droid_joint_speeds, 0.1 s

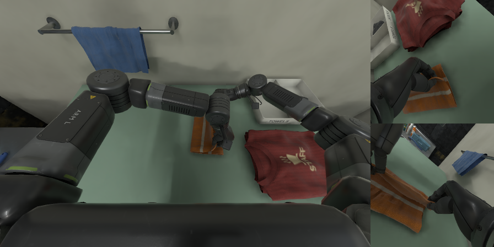R joints 64 46 -72 78 128 -58 -77, 499 -143 79, 2 35 -94, 4 94 35, 0, tips 16 41 125, 23 52 126, 3 49 125, -12 47 122, -28 49 109. L joints 86 0 -98 99 77 -66 16, 305 -130 76, -3 34 -94, -8 94 34, 0, tips 15 -45 122, 22 -56 125, 4 -56 125, -13 -52 122, -27 -53 110. Torso joints 297. Base. Head 0 54. Camera 83 -3 575, 55 0 -84, 0 -100 0

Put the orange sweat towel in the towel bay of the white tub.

[-0.14, 0.04, 0.07, -0.14, 0.19, -0.09, -0.29, 1.00, 0.000, 0.000, 0.000, 0.000, 0.000, 0.000, 0.000, 0.000, 0.000, 0.000, 0.000, 0.000, 0.000, 0.000, 0.000, -0.26, -0.22, 0.13, -0.27, -0.16, -0.34, -0.07, 1.00, 0.000, 0.000, 0.000, 0.000, 0.000, 0.000, 0.000, 0.000, 0.000, 0.000, 0.000, 0.000, 0.000, 0.000, 0.000, -0.004, 0.000, 0.000, 0.00, 0.00, 0.00]
